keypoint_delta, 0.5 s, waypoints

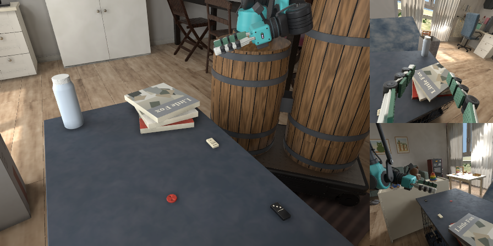R 107 238 864, -94 33 8, 9 -1 100, 74. Camera 545, -1 53 85, 100 3 0

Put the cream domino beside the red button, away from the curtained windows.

R500512470485463518499464517
